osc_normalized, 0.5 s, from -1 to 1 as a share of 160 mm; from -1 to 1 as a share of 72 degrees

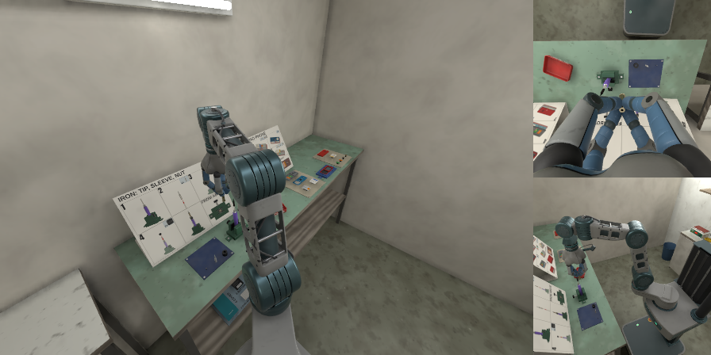R 515 -225 285, 0 0 -100, 68 73 0, 7, tips 0 -13 158, 13 0 157, 0 13 158, -14 0 157. Base. Camera 0 98 733, 56 -61 -56, -74 -68 0

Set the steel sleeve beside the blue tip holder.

[-0.184, 0.629, -0.206, 0.000, 0.000, 0.000, 0.96, 0.000, 0.000, 0.000, 0.000, 0.000, 0.000, 0.000, 0.000, 0.000, 0.000, 0.000, 0.000, 0.000, 0.000, 0.000]
